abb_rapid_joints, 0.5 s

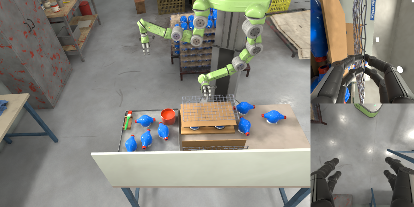R joints 68 9 85 20 117 151 16, 262 -650 284, 0 0 -100, 84 55 0, 111, tips 19 -64 146, 18 64 147, -18 64 147, -18 -64 147. L joints -54 -17 37 54 -66 -107 -39, 484 58 176, 85 51 15, -13 -7 99, 0, tips 19 9 146, 18 -6 145, -18 -5 145, -18 10 146. Torso joints 719. Base. Camera 1606 471 1396, -52 -44 -73, -54 83 -12
T_ROB_R: MoveAbsJ [68.2,9.0,84.7,20.3,117.5,150.8,16.1], vmax, fine, tool0;
T_ROB_R: g_MoveTo 111.5;
T_ROB_R: Set_thumb [18.7,-63.8,146.4];
T_ROB_R: Set_index [18.4,63.6,146.9];
T_ROB_R: Set_middle [-18.4,63.7,146.8];
T_ROB_R: Set_ring [-18.4,-63.7,146.7];
T_ROB_L: MoveAbsJ [-54.4,-16.7,36.9,53.7,-65.5,-106.6,-39.1], vmax, fine, tool0;
T_ROB_L: g_MoveTo 0.0;
T_ROB_L: Set_thumb [18.5,9.0,146.3];
T_ROB_L: Set_index [18.4,-5.9,145.1];
T_ROB_L: Set_middle [-18.4,-5.2,145.4];
T_ROB_L: Set_ring [-18.4,9.8,146.3];
Set_torso [719.0];
Set_base [0.0,0.0,0.0];

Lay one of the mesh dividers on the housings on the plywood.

T_ROB_R: MoveAbsJ [68.2,8.9,84.9,20.2,117.4,150.9,15.9], vmax, fine, tool0;
T_ROB_R: g_MoveTo 112.3;
T_ROB_R: Set_thumb [18.7,-64.5,146.3];
T_ROB_R: Set_index [18.4,64.2,146.9];
T_ROB_R: Set_middle [-18.4,64.0,146.8];
T_ROB_R: Set_ring [-18.4,-62.9,146.5];
T_ROB_L: MoveAbsJ [-56.3,-5.4,25.9,42.6,-66.8,-113.9,-25.2], vmax, fine, tool0;
T_ROB_L: Set_thumb [18.4,-24.0,123.7];
T_ROB_L: Set_index [18.4,36.1,112.1];
T_ROB_L: Set_middle [-18.4,37.7,110.5];
T_ROB_L: Set_ring [-18.4,-33.2,113.1];
Set_base [0.1,0.1,0.0];
